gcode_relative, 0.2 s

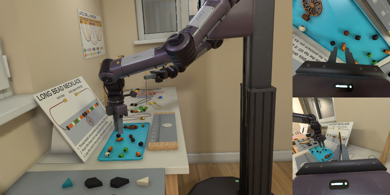R 443 -175 208, 71 71 0, 71 -71 -1, 4. L 540 231 53, 3 -1 -100, -59 81 -3, 24. Base. Camera 305 1141 417, 11 -96 -24, -99 -9 -8

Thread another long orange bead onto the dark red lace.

T1 G91 G1 X0.0 Y0.0 Z0.0 A0.0 B0.0 C0.0 S0.0
T2 G91 G1 X1.7 Y5.2 Z-2.6 A0.3 B1.4 C0.8 S24.4
